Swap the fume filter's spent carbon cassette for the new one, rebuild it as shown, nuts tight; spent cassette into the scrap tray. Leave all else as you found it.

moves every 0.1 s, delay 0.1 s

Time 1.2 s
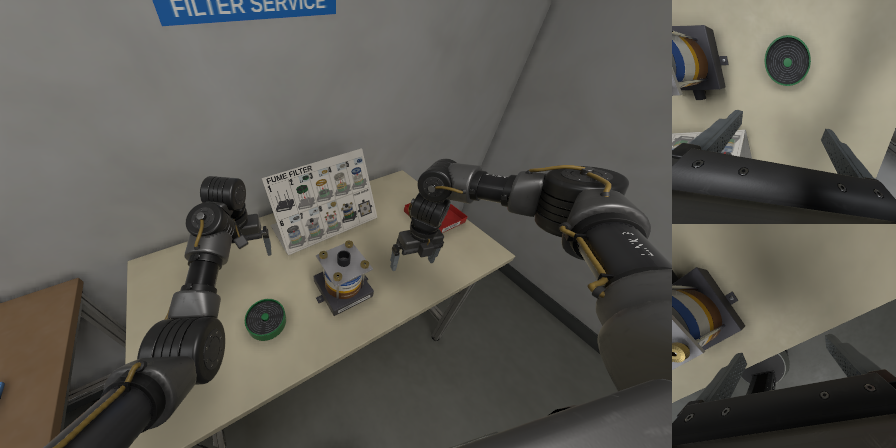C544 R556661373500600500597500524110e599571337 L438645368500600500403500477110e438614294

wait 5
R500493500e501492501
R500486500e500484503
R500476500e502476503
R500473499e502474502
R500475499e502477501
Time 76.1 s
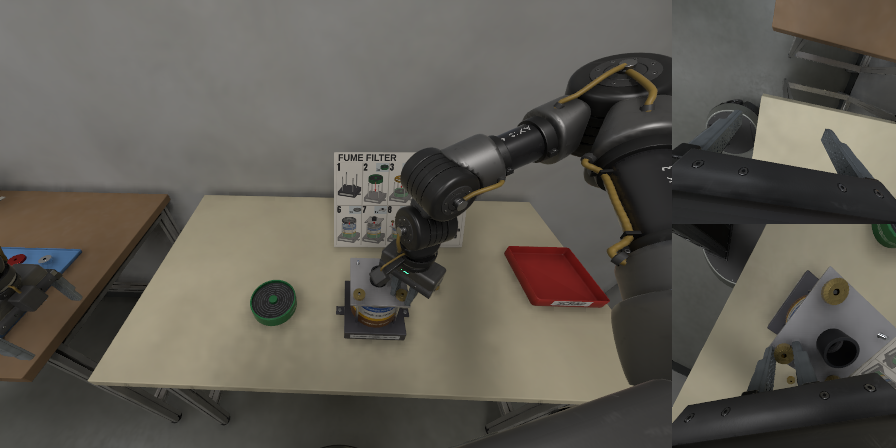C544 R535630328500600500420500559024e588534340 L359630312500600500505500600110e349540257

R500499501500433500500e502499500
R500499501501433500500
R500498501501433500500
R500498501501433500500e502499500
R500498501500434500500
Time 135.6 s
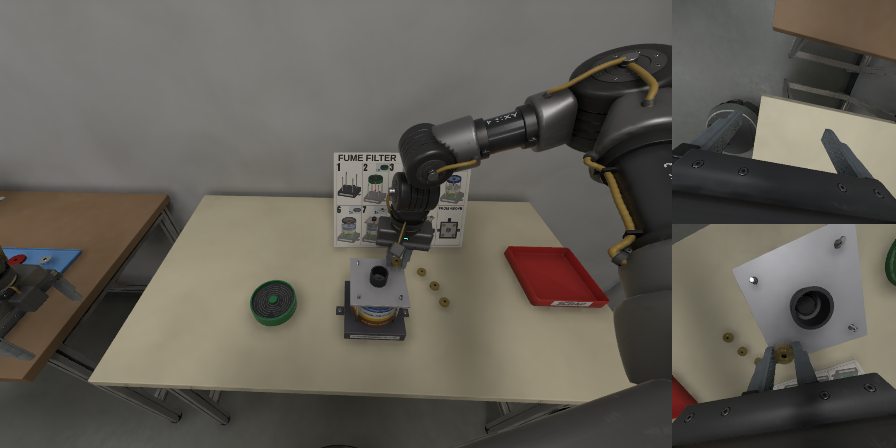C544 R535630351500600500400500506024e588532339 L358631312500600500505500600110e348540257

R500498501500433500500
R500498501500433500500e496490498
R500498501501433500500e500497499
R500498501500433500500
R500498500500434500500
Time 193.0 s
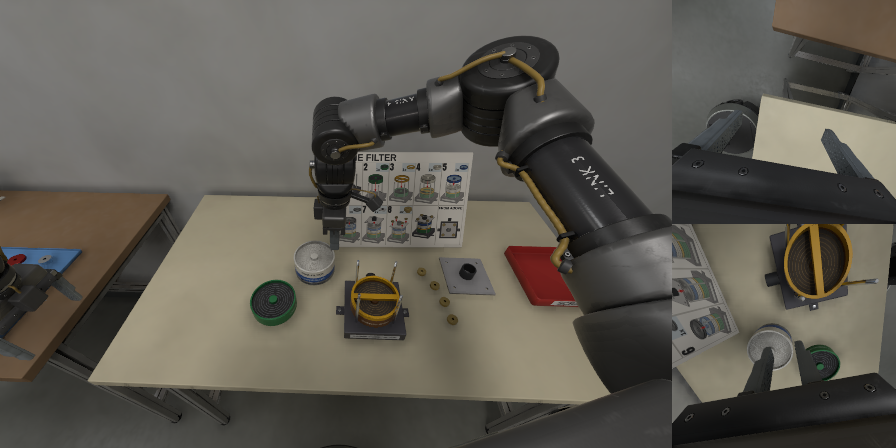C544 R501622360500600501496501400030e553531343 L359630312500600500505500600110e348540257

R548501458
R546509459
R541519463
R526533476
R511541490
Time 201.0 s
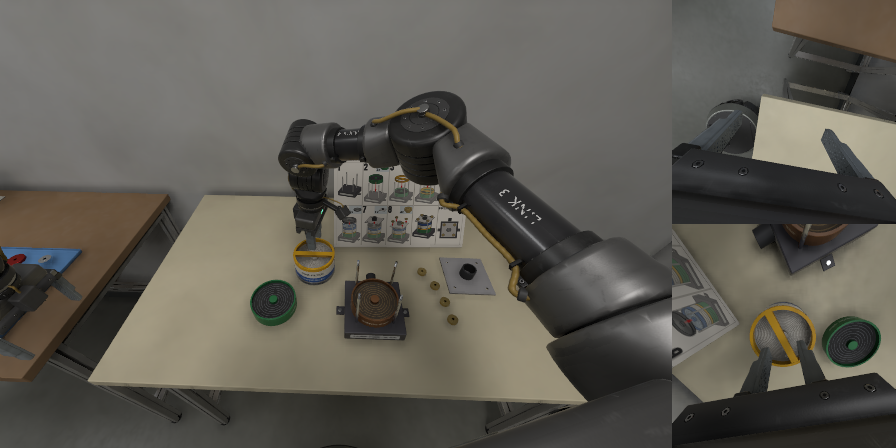C544 R486634373500600500467500406036e535544342 L359631312500600500505500600110e349540257

R543475463499541500500e555470503
R547487459499541500500e555478501
R548495457499541500500e553486499
R548500456499541500500e552495498
R547504457499541500500e548496496
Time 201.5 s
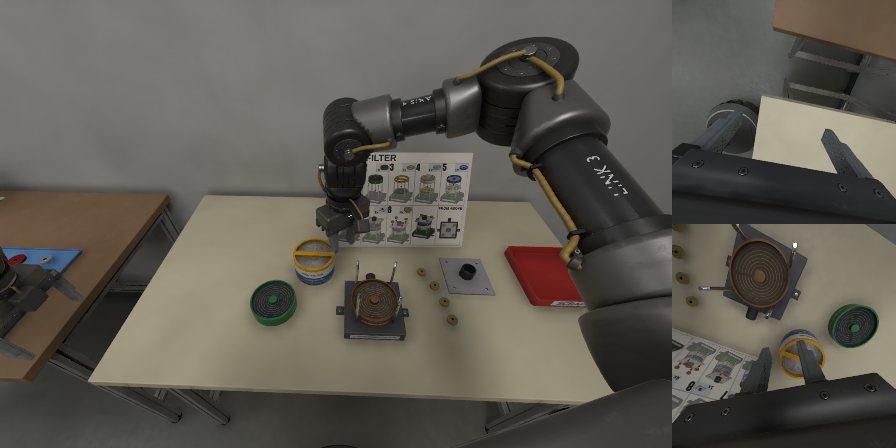C544 R505622356500600501415500448036e561530343 L358631312500600500505500600110e348540257

R542515462499538500500e539503497
R534528469498533500500e528515500
R520541481498520500500e511527504
R508545493499509500500e501537506
R501539499e497535506
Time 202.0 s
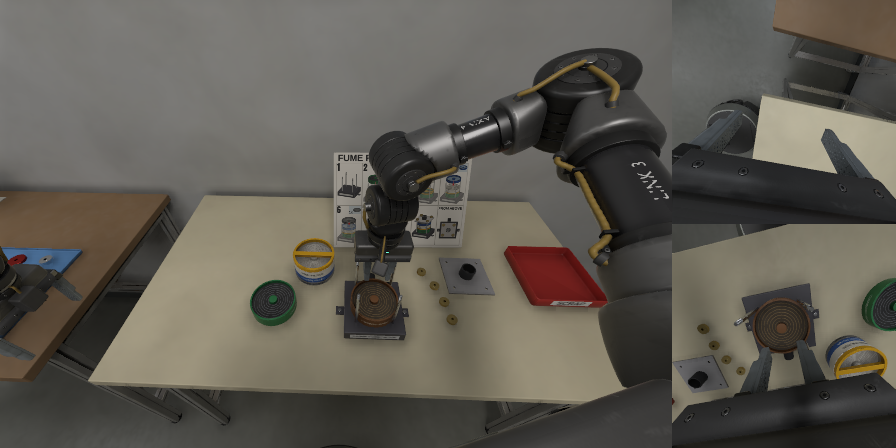C544 R523631340499600500400499502036e578535343 L358630313500600500505500600110e348540257

R500527500
R500516500
R501512499
R500507500
R500505500
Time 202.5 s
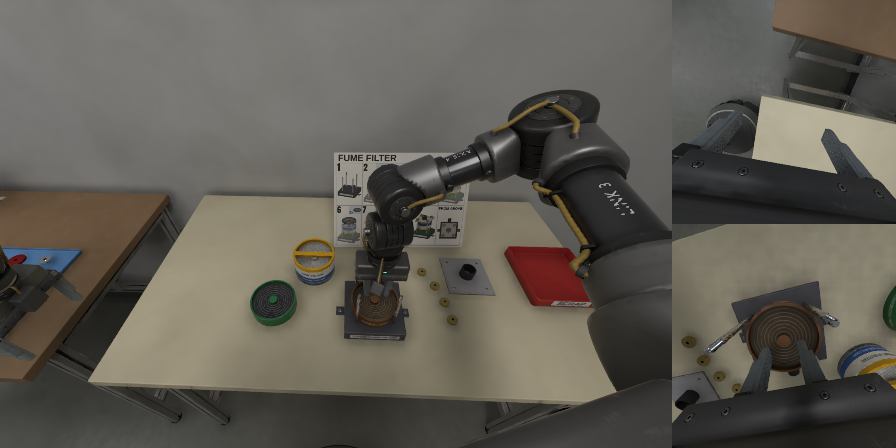C544 R524644340500600500400500504036e577546344 L358631312500600500505500600110e348540257

hold
hold
hold
R500507500
R500514500
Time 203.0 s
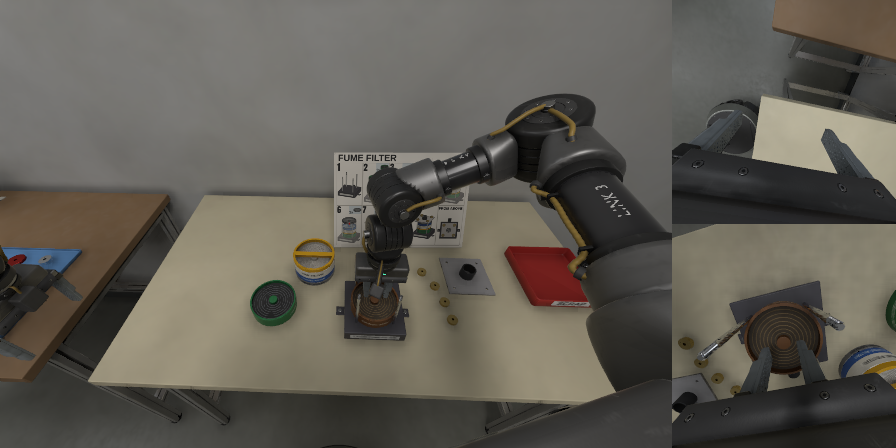C544 R524646340500600500400500504036e577547344 L359631312500600500505500600110e348540257

R500519500500500499500
R500517500
R500512500
hold
hold
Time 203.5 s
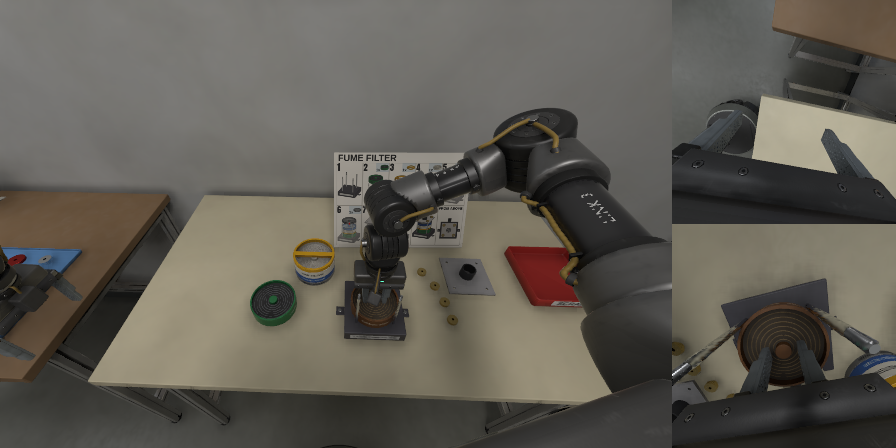C544 R524653340501600500400501504036e575553345 L359631312500600500505500600110e349540256

R500499499500500500476
hold
R500500500
hold
hold
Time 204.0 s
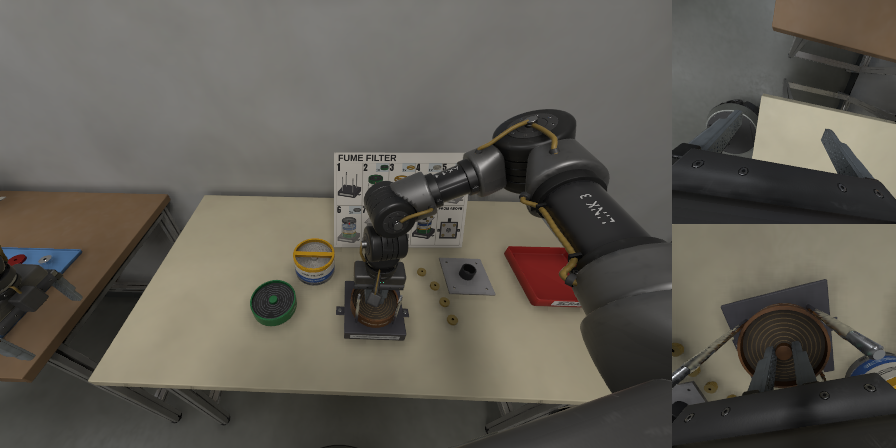C544 R524653339501600500400501504021e575553345 L359631312500600500505500600110e348540257

hold
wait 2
R500489500
R500476500
R500458500500500501500
R500446500e507458494
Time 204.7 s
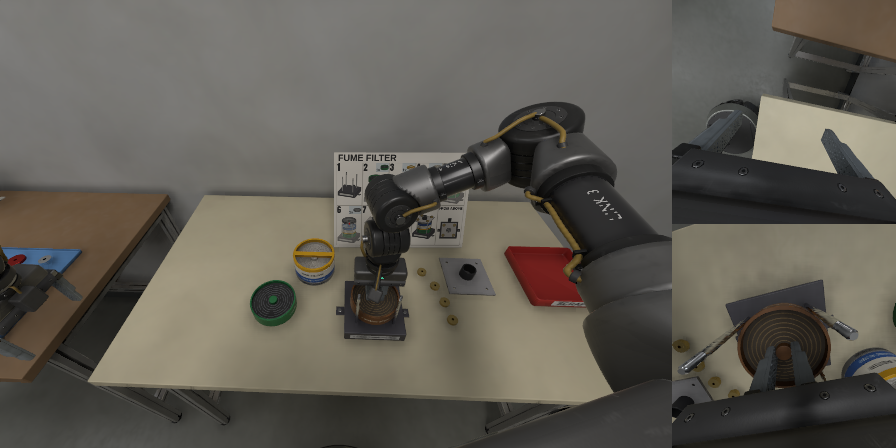C544 R524647339500600500400500504021e576550344 L359631312500600500505500600110e348540256

R500439500
R500439499
R500445499e507459489
R502454500e504457487
R513466503e512464485
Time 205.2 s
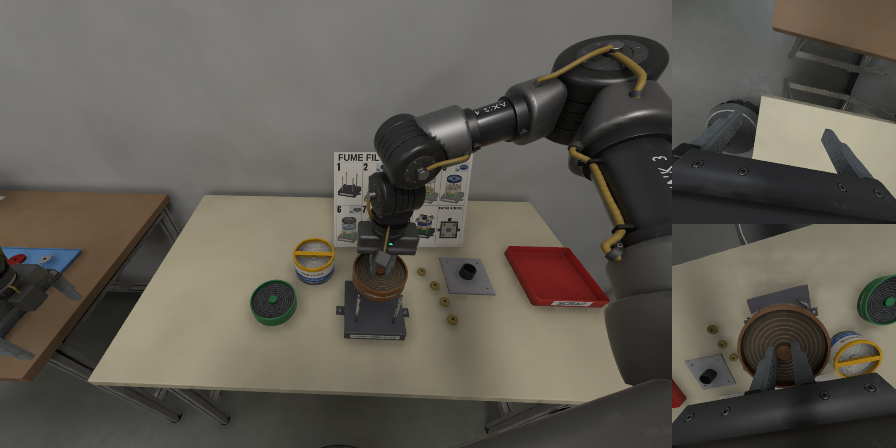C544 R524620339500600500400500504021e580530341 L359630312500600500505500600110e349540257

R526477505
R542488508
R555494511
R562498513
R563499513
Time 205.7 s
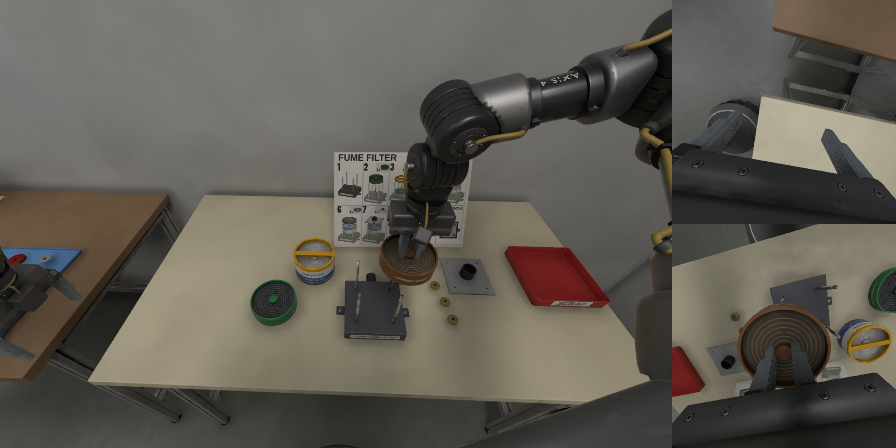C544 R541612343500600500400500504021e595521333 L359630312500600500505500600110e349540256

R563500513e551508473
R562499513e546508472
R562499513e542509471
R563500513e539512471
R563501513e535513472
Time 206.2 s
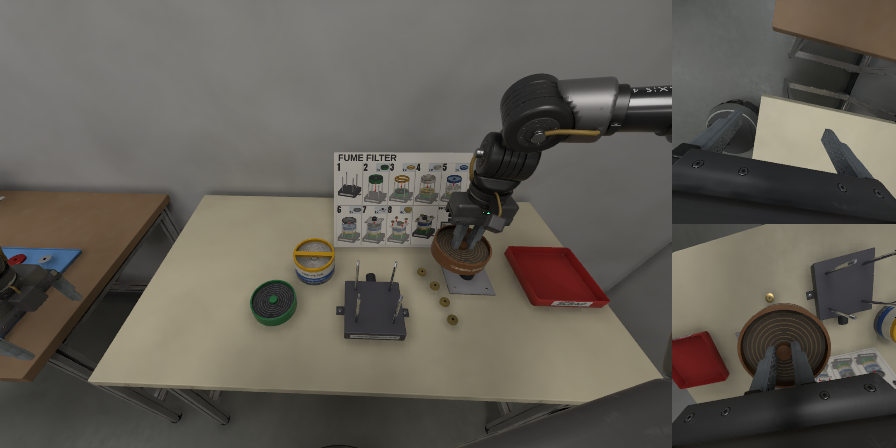C544 R572612350499600500400499504021e620526320 L359631312500600500505500600110e349540257

R564502513e531515474
R563503513e526513476
R562505513
R562506514
R561509514
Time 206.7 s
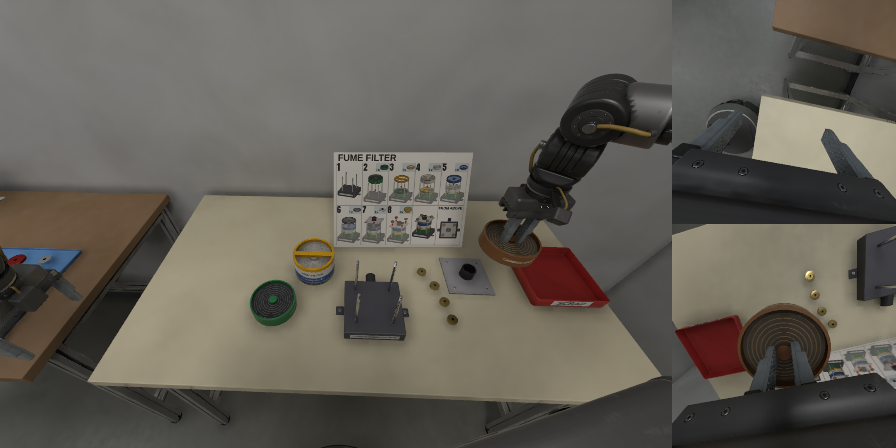C544 R602614356499600500400499504021e634533307 L358631312500600500505500600110e348540257

R561513513
R561516513
R559521513
R557526513
R552534512
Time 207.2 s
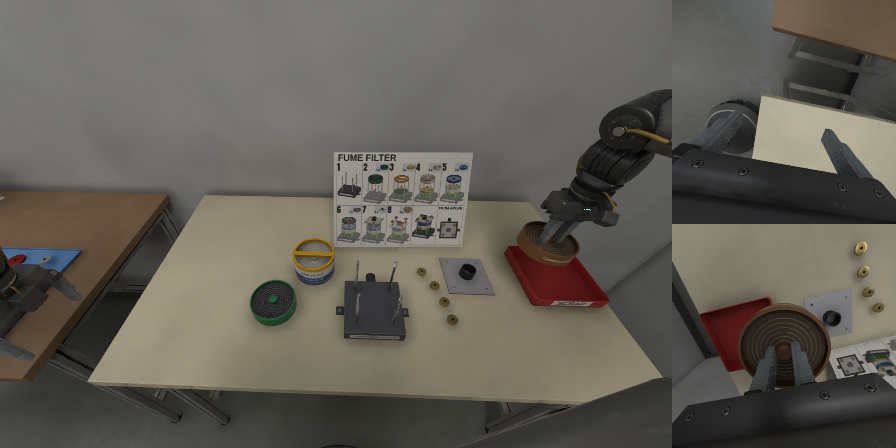C544 R632622362499600499400499504021e639539303 L358630312500600500505500600110e348540257

R546539511
R535544508e493525514
R524543507e492529514
R513537504e494525510
R505527503e495518507
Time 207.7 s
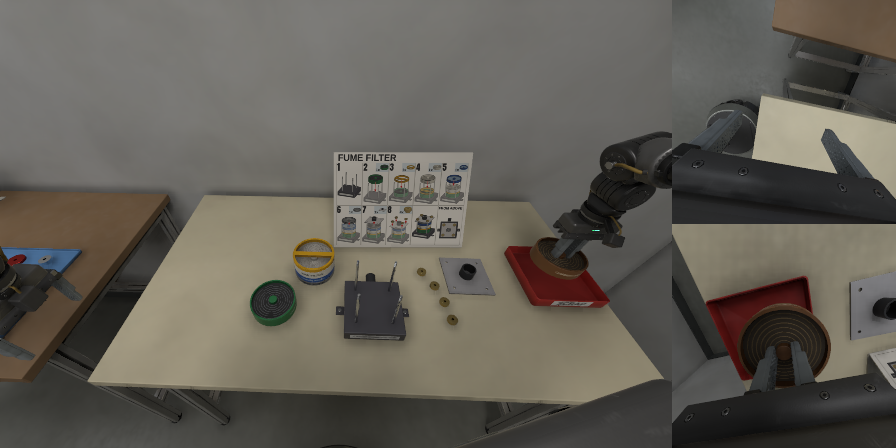C544 R650642365499600499400499504021e636549309 L358631312500600500505500600110e348540256

R500517501e498514502
R499510501
R499506500
R499504501
hold
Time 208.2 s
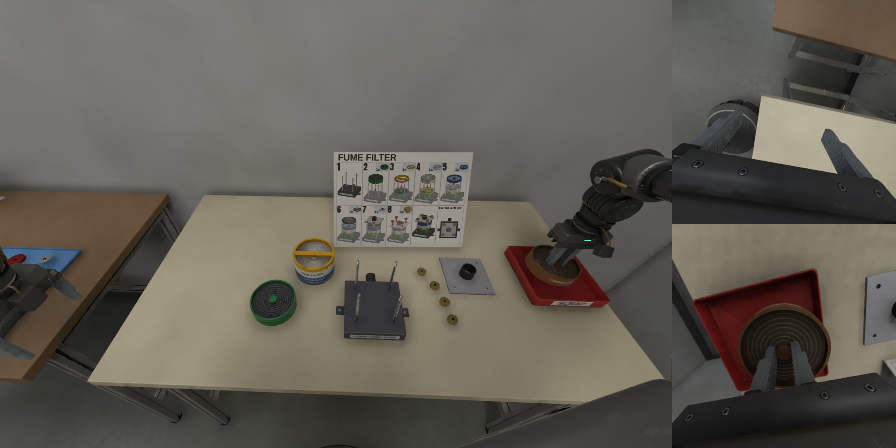C544 R651649366500600500400500504021e634555311 L358630312500600500505500600110e348540256

R499500500
hold
hold
hold
R510500500
R518504501
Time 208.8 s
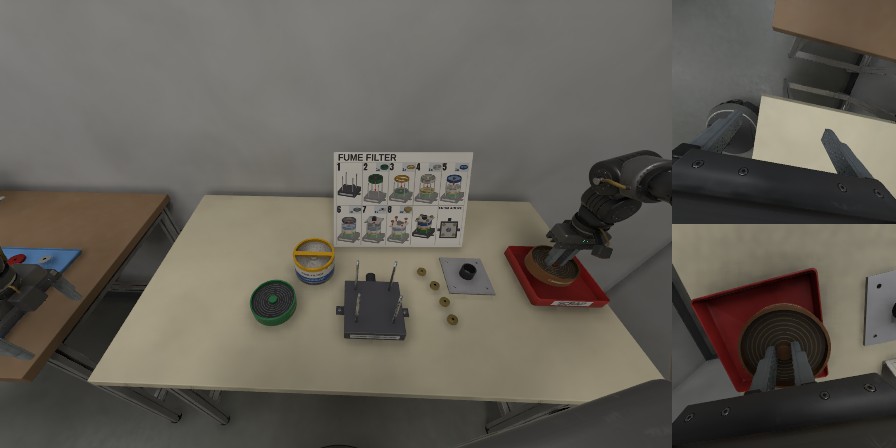C544 R651649366500600500400500504021e634556312 L358630312500600500505500600110e348540256

R519513501
R512521501
R505525500
R502524500501500499515
R500515500
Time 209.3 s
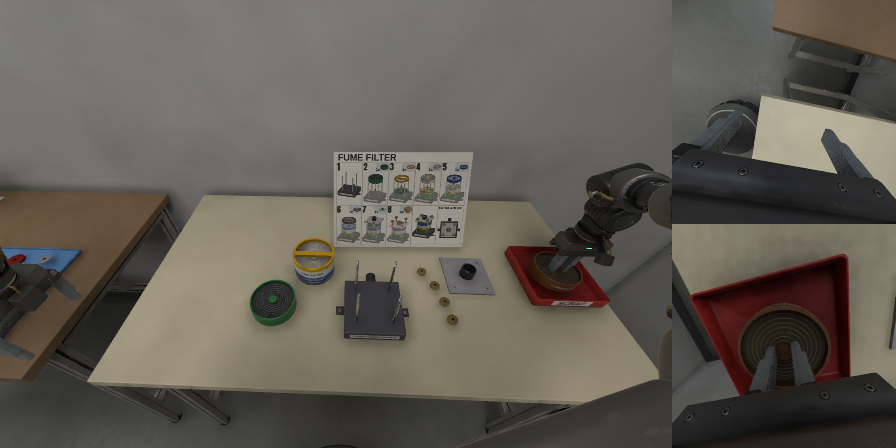C544 R657658366500600500400500504021e630562315 L358630312500600500505500600110e348540256

R500505500500500500500
hold
hold
hold
R500491499
R499479499
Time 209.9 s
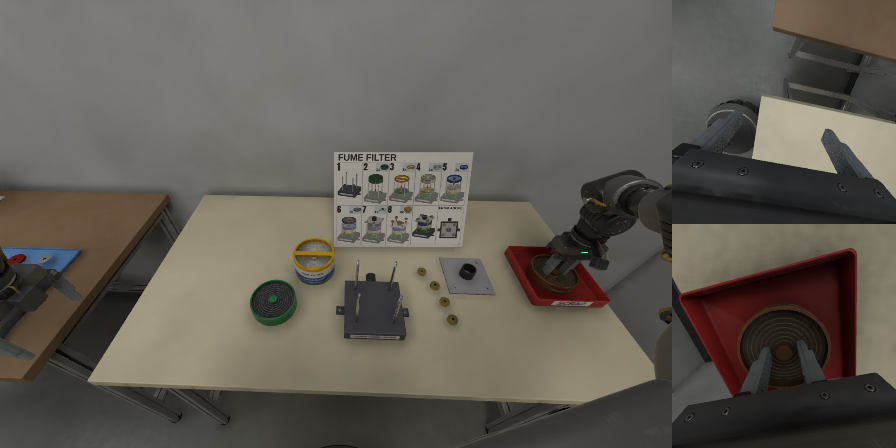C544 R657661366500600500400500504036e629564316 L359630312500600500505500600110e348540256

R494463499
R486453498
R473450497
R462455495
R452463494
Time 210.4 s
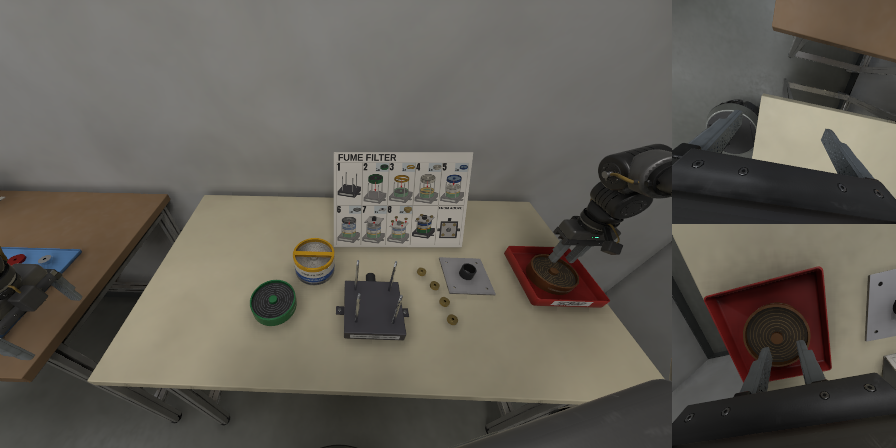C544 R652644366500600500400500504036e635553310 L358630312500600500505500600110e348540257

R446470494
R442477494e501486497
R440481493e497484502
R439484493e493484507
R438487492e489485512
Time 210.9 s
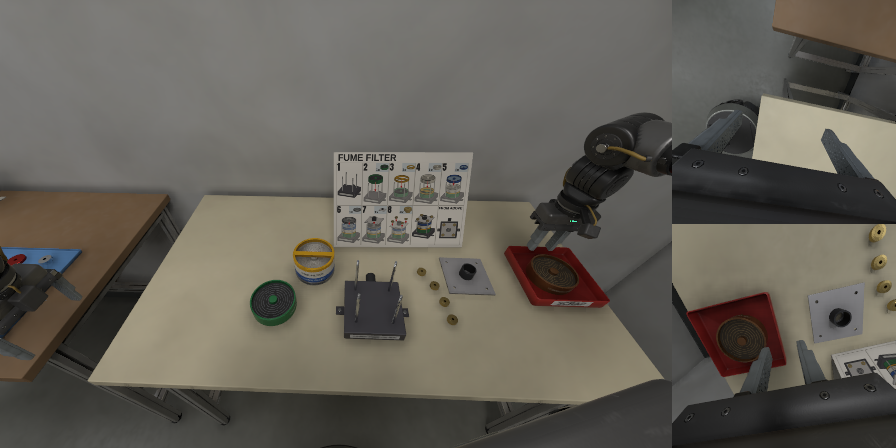C544 R626629363500600501400500504036e638546306 L358630312500600500505500600110e348540257

R438489492e486484515
R437491493
R437494493e478485522
R436495493e475484524
R437495492e470484526
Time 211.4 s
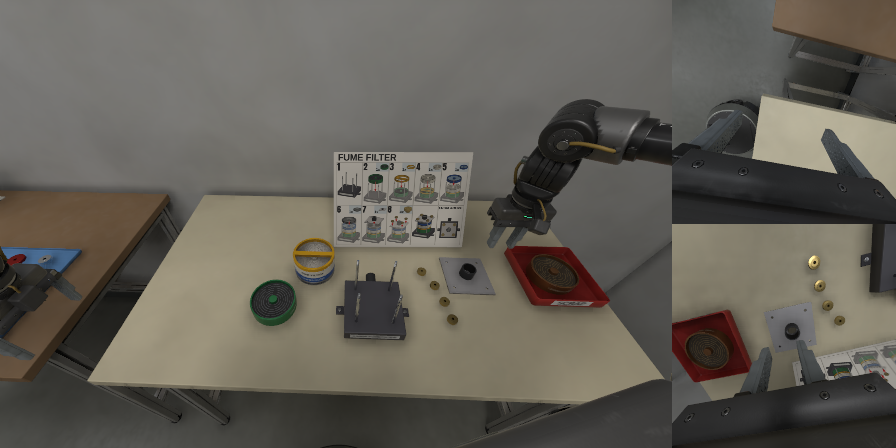C544 R597624360500600500400500504036e631539313 L358630312500600500505500600110e348540257

R437496492
R436497492
R437498492
R438499493
R438500493e454492526
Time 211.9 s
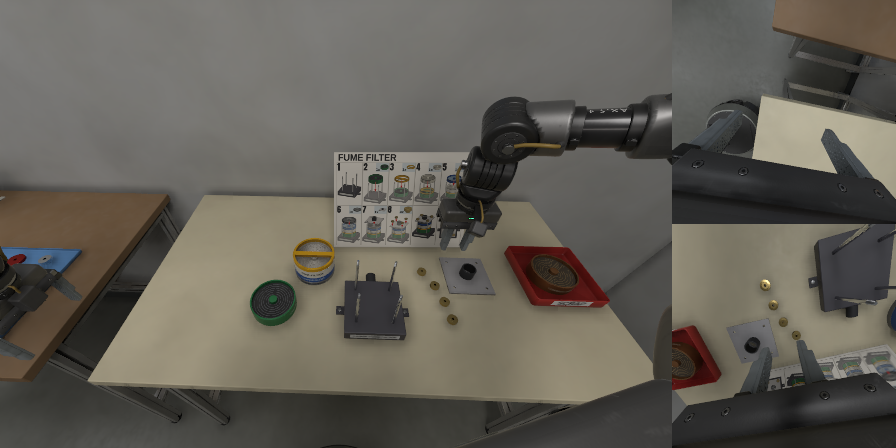C544 R566622356500600500400500504036e615533326 L359630312500600500505500600110e348540257

R437500493
R438499493
R437500492
R438500492
R438500493
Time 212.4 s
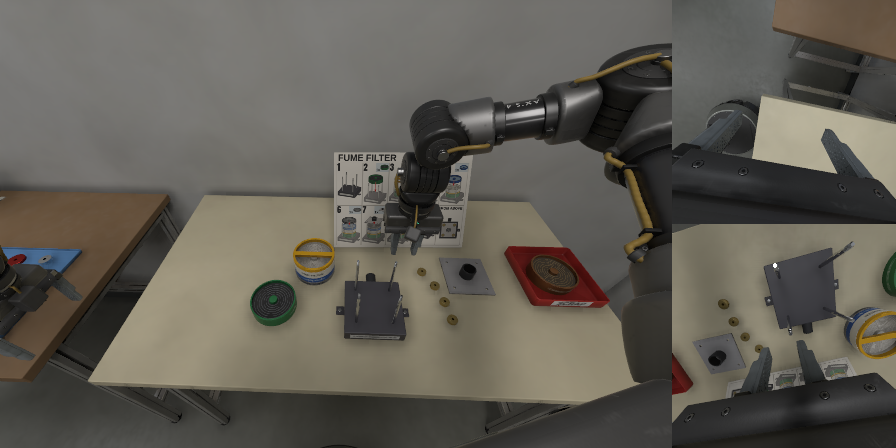C544 R536622353500600500400500504036e591531338 L359631312500600500505500600110e349540257

R439500493e441498510
R438500493
R438500493
R438500493
R438501493
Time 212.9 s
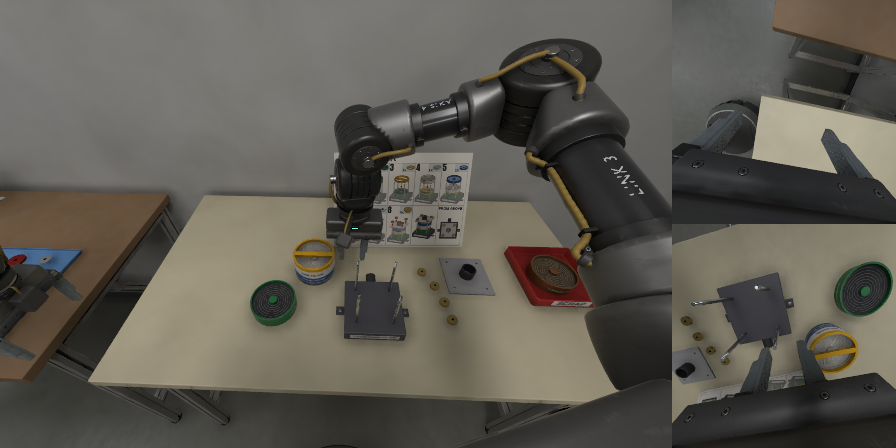C544 R506622350500600500400500504036e562531343 L359631312500600500505500600110e349540257

R439504493
R439509493
R441516493e440512486
R444524494
R452535495
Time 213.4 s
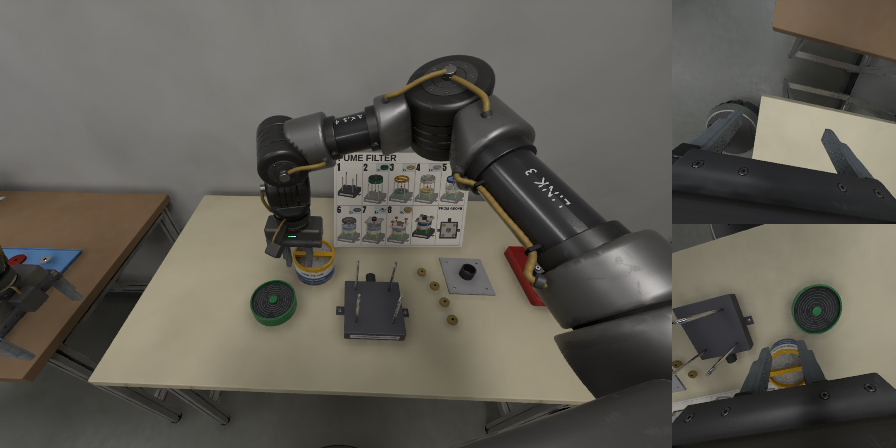C544 R476626346500600499400500504036e533535339 L359631312500600500505500600110e348540257

R461543496
R474547497
R484545499
R493536500
R498526501
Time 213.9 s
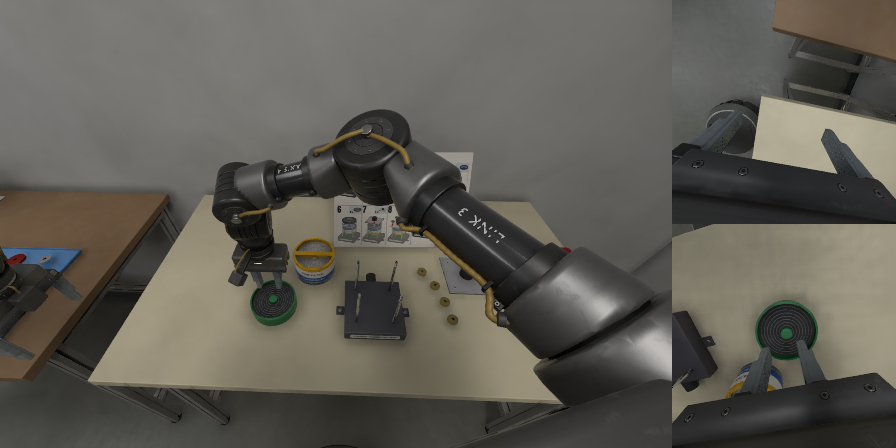C544 R458645344500600499400500504036e513550332 L359630312500600500505500600110e349540256

R500517500
R501511500
R500507500
R500504501
hold
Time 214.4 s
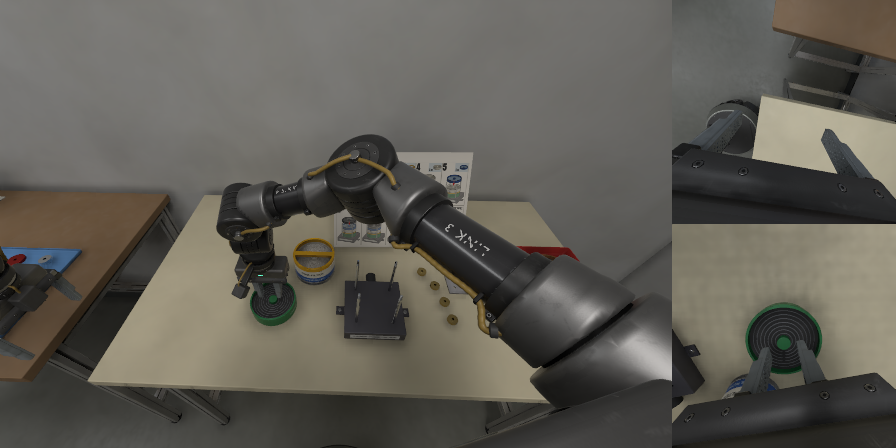C544 R457653344500600500400500504036e511557331 L359630312500600500505500600110e349540257

hold
hold
R501507500
R501515501
R501520501
R501518501
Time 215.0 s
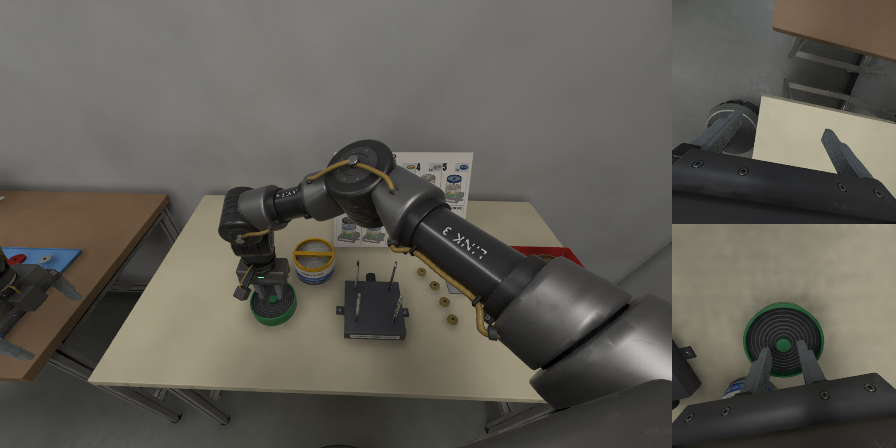C544 R457657345500600500400500504036e511559331 L359630312500600500505500600110e348540257

R500511500
hold
hold
R501500500501500500476
hold
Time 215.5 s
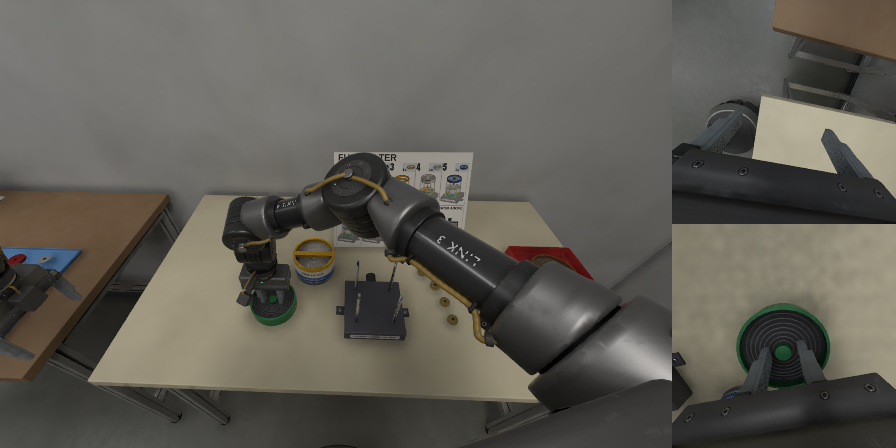C544 R457662345500600500400500504036e510563330 L359630312500600500505500600110e349540257

hold
hold
hold
hold
R500490500
R500478500
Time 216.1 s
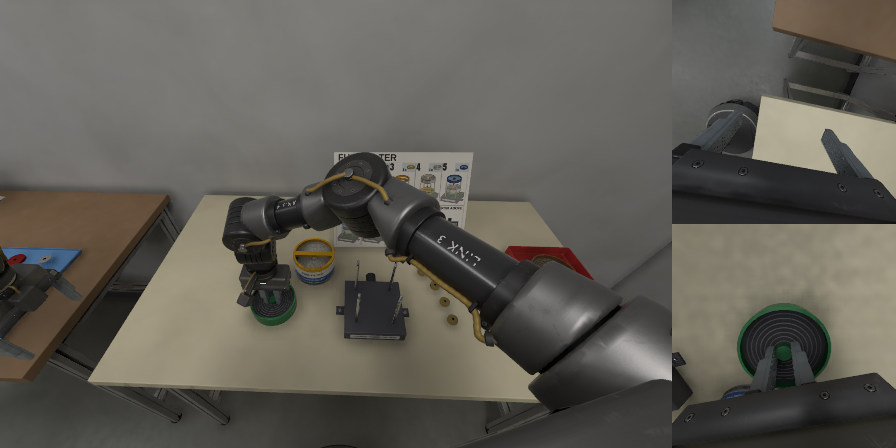C544 R458662345500600501400500504021e510563330 L359630312500600500505500600110e349540257

R501461500
R503450499
R507441499
R512439499499500499500
R519441498e524455507
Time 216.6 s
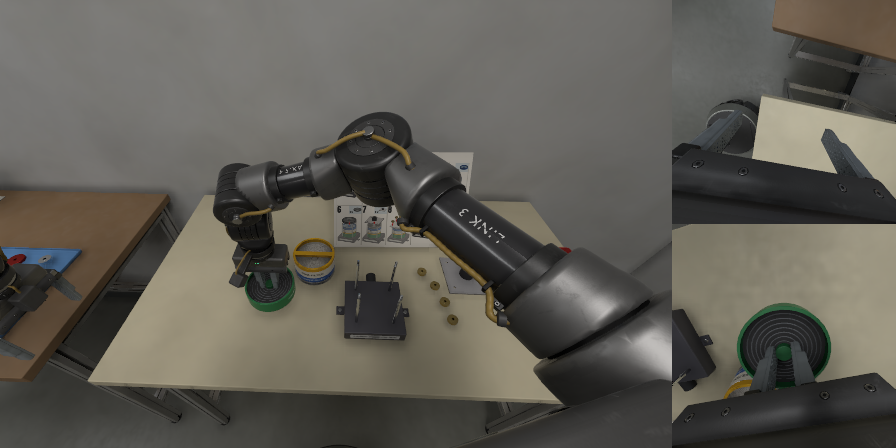C544 R459640344500600501400500504021e514550333 L359630312500600500505500600110e349540257

R526445498e530451506
R537452497e540455508
R545459496e546459507
R554470496e553464507
R560481495e557474507
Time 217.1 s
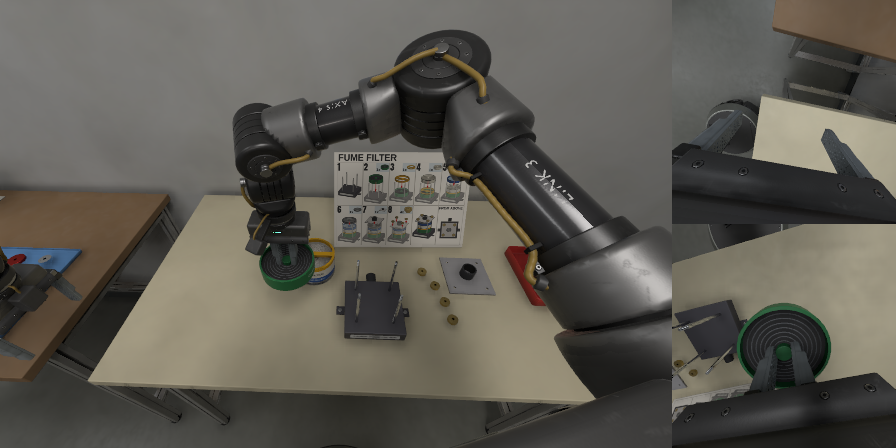C544 R475617343500600501400500504021e530528337 L359630312500600500505500600110e349540257

R562491495e559486508
R563497495e561494507
R563499495e560496504
R562500495e559497500
R556501495e553498497
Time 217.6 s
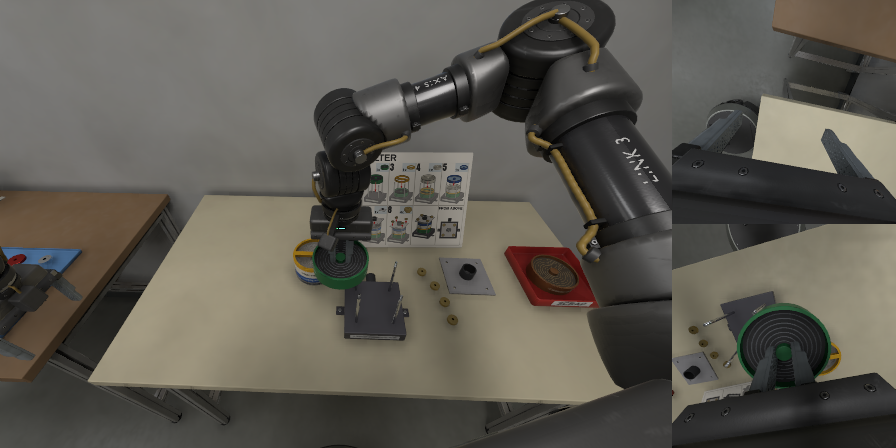C544 R505614341500600500400500504021e559521340 L359631312500600500505500600110e348540256

R548503495
R534505497
R522507498
R511508499
R505508499
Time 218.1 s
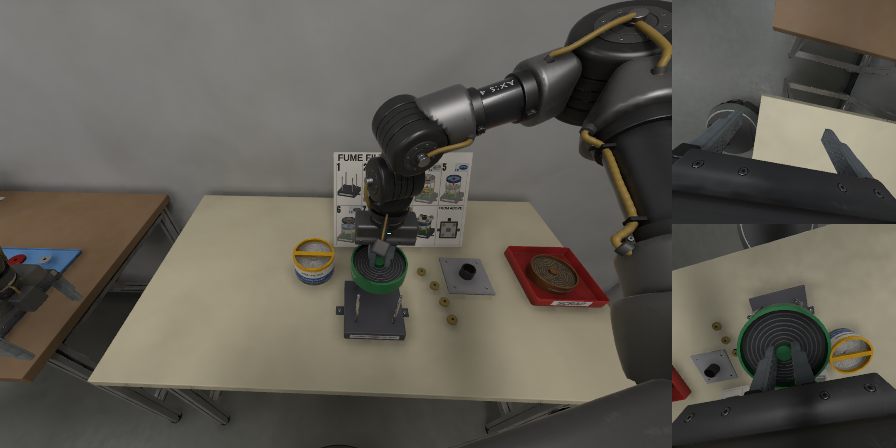C544 R523616340500600500400500504021e578522339 L358630312500600500505500600110e348540257

R501506500
hold
R500501500
hold
hold
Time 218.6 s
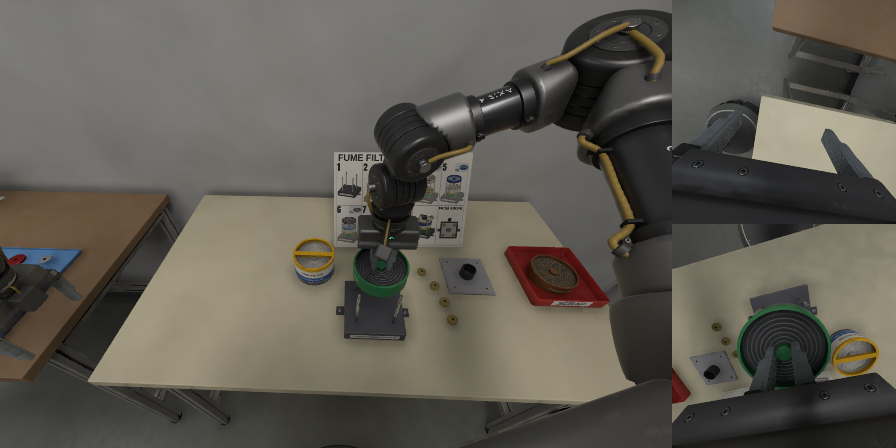C544 R524618340501600500400501504021e579524339 L358631312500600500505500600110e348540257

hold
R500505500
R500511499
R500515499
R500515500
R500514500
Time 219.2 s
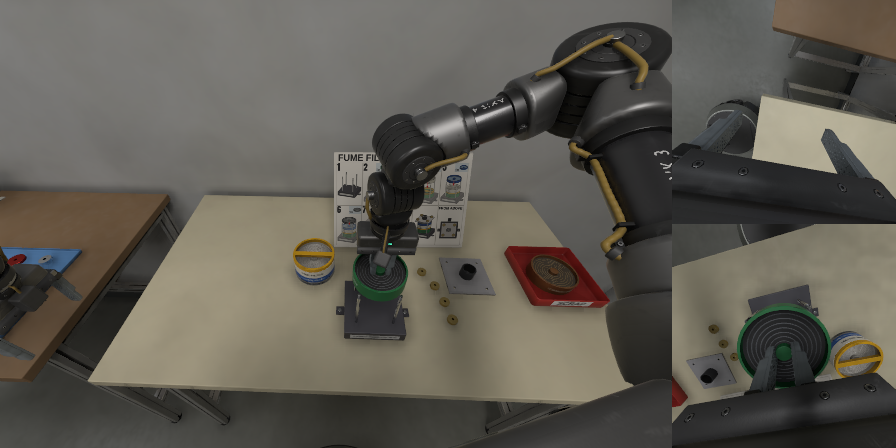C544 R524623339501600500400501504021e579527340 L359631312500600500505500600110e348540256

R501513499
R501508499
R500503500
R500500500500500501500
hold
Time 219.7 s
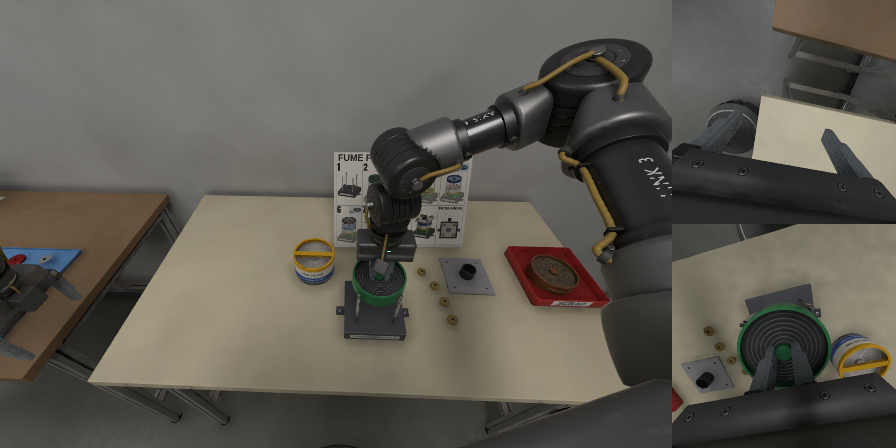C544 R524627339501600500400501504021e578531341 L359631312500600500505500600110e348540256

hold
R500509500
R500520500e496513504
R500532500e494522506
R500536500e494525506
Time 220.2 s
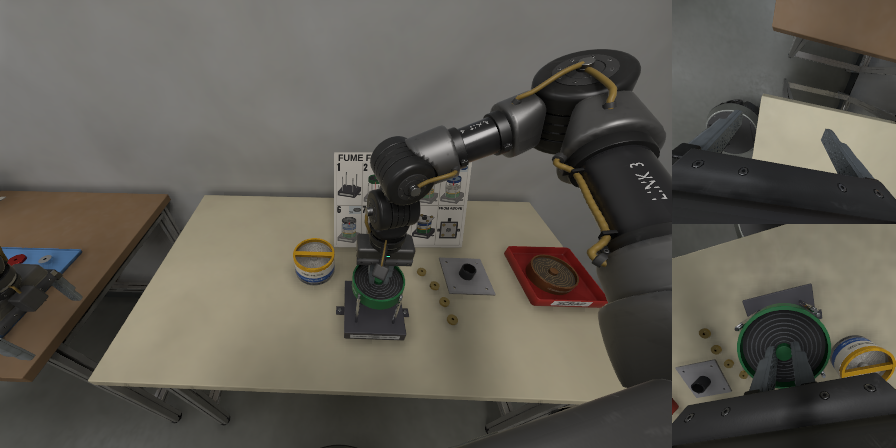C544 R524633340500600500400500504021e578534342 L359631312500600500505500600110e348540257

R500538499e492528505
R500536500
R500529500
R500521500
R500513499
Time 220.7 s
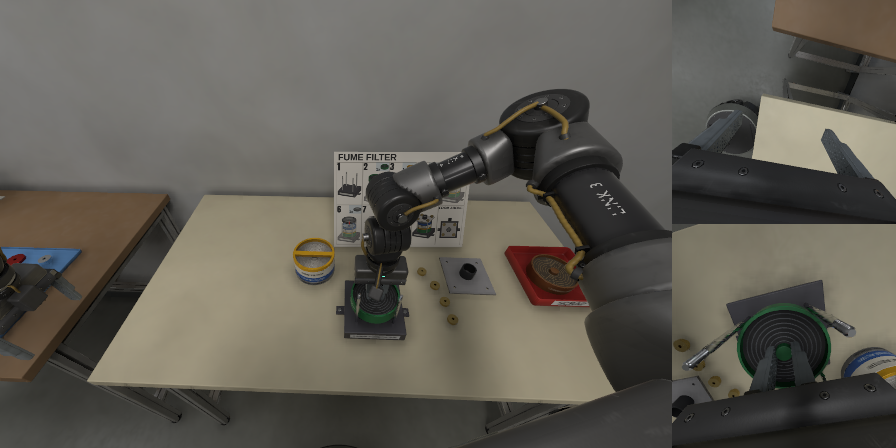C544 R524649340500600500400500504021e575546344 L359630312500600500505500600110e348540256

R500509499
R500505500
R500504500
hold
R500501500500500500515
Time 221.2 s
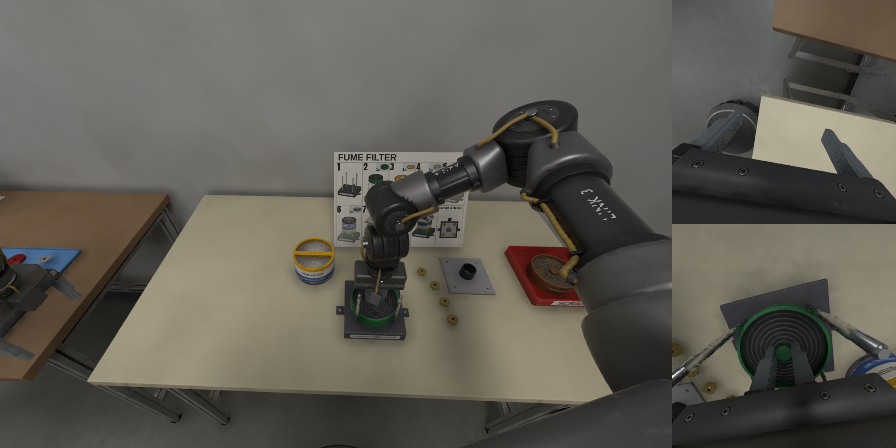C544 R524653340500600500400500504021e574550345 L359630312500600500505500600110e348540257

hold
hold
hold
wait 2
R501493499
R501484499
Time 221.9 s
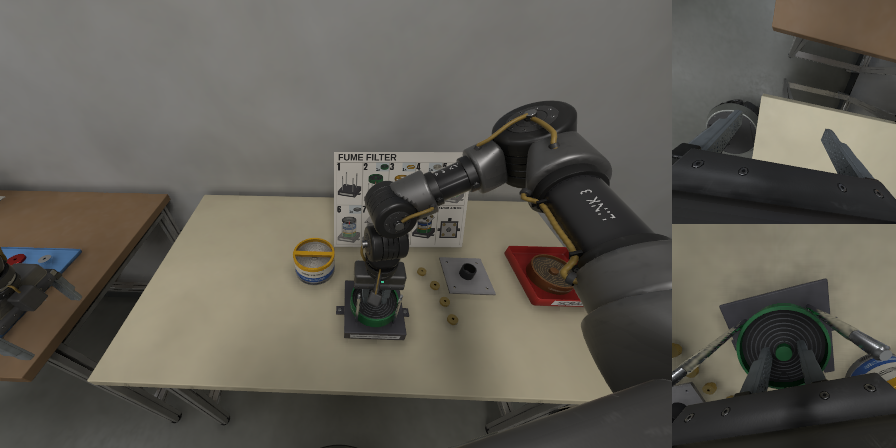C544 R524653340500600500400500504036e574550345 L359630312500600500505500600110e348540257

R500471500
R500463500
R500457500e505466495
R500457500e505466494
R500461500e504468493
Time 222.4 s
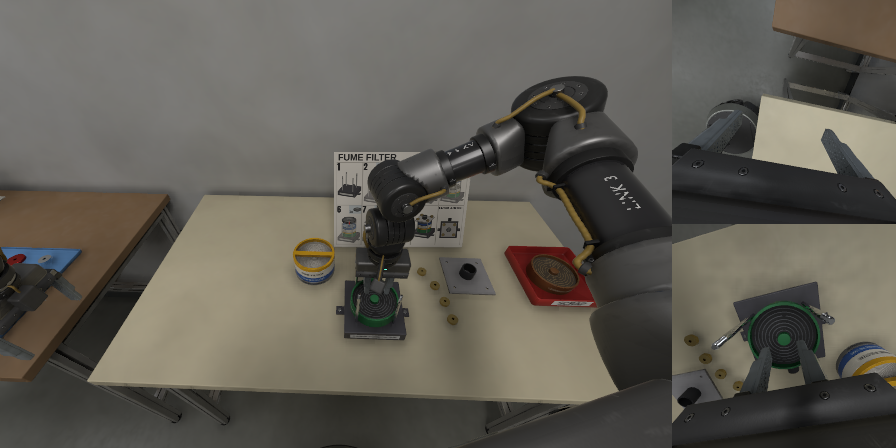C544 R524640339500600500400500504036e577540344 L359630312500600500505500600110e348540257

R499467500500498500494
R492473507500490499500
R484477515500481499500
R471486525499471500500
R461493534499464500500
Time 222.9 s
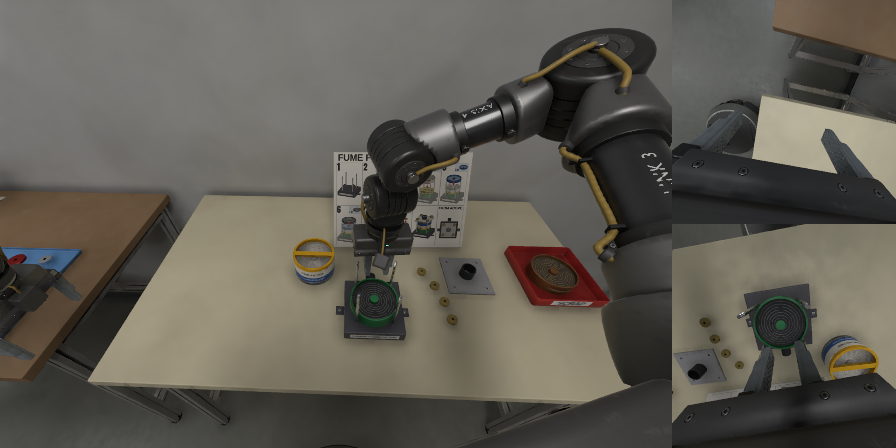C544 R521624342500600501400500492030e575528341 L358630312500600500505500600110e348540257

R455498539500460500500
R454500541501459500500e447498500
R454503541501459500500e444499497
R455508540501459500500
R458518537500459501500
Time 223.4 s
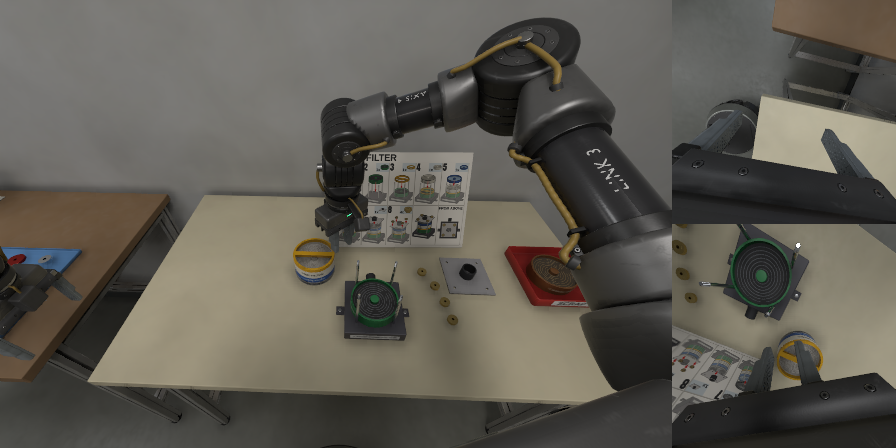C544 R500622360500600500426500433030e553526341 L359631312500600500505500600110e349540256

R462528534501459501500
R472537526501463501500e458537497
R483538517501469500500e473539499
R492534508501477500500e486536501
R498525503501484500500e494524501
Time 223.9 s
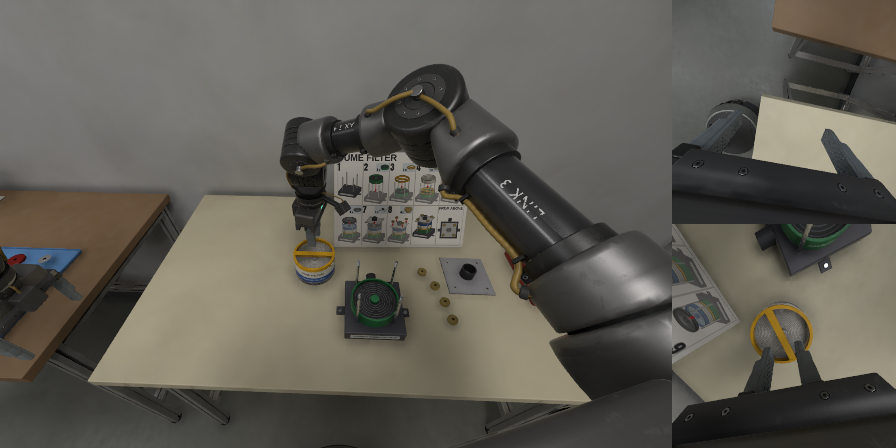C544 R485635374500600499480499402030e530539339 L359631312500600500505500600110e349540256

R500517500501490500500e498515501
R501511500e500509501
R500506500500498500500
R500505500
hold
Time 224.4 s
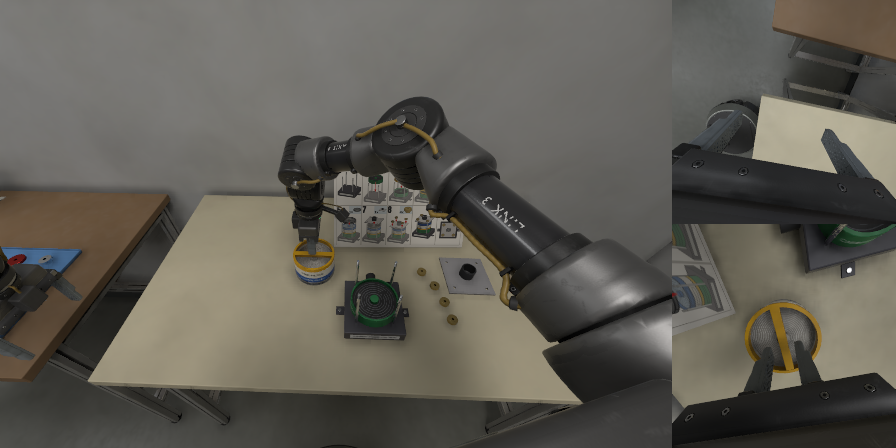C544 R484644375500600500496500400030e528547340 L359630312500600500505500600110e348540257

hold
hold
R501507500
R500514501
R500519501
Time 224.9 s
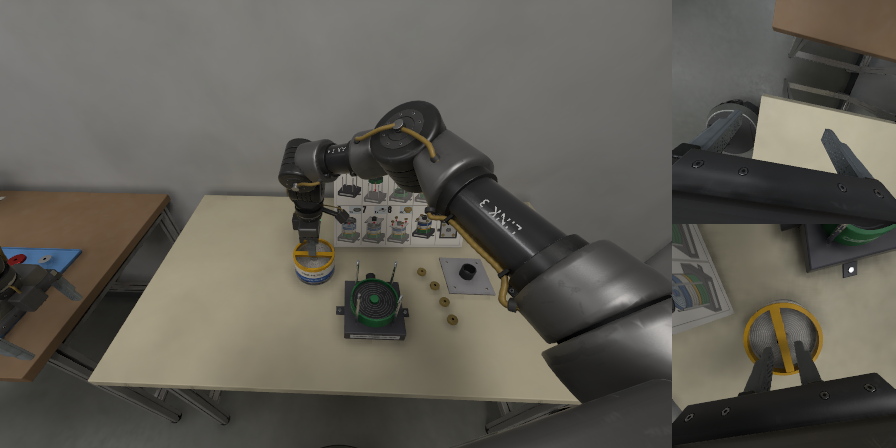C544 R484646375500600500497500400030e528548340 L359630312500600500505500600110e348540257

R500517500
R501511500
hold
R500501500
R500500500501500501478
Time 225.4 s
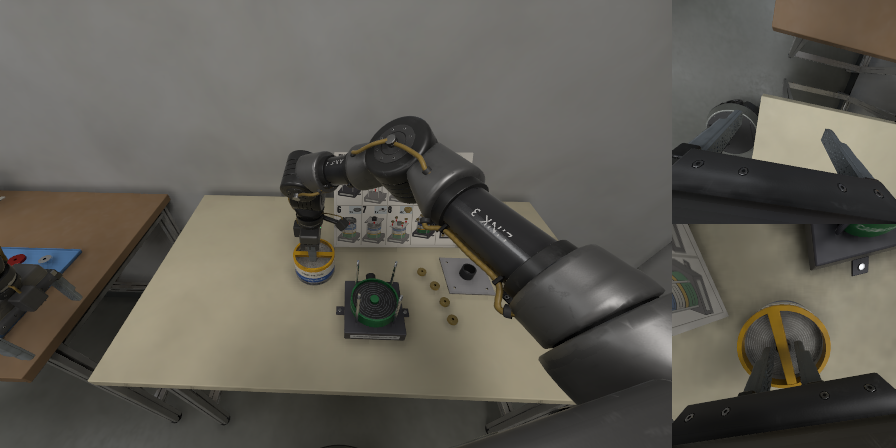C544 R484651375500600500497500400030e526553339 L359631312500600500505500600110e348540257

hold
R501499500500500500500
R500500499
hold
hold
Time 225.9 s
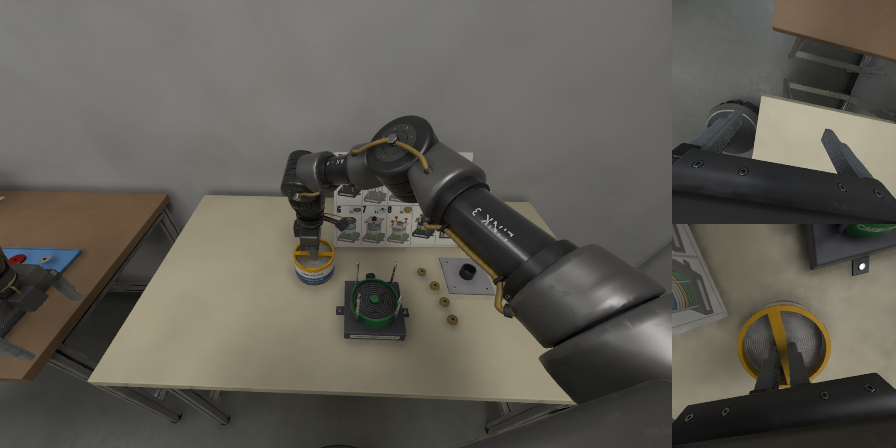C544 R483651375500600500497500400013e527553339 L359630312500600500505500600110e348540257

R500500500500500500495
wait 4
R500491500
R501479499
R502462499
R504450496e514466502
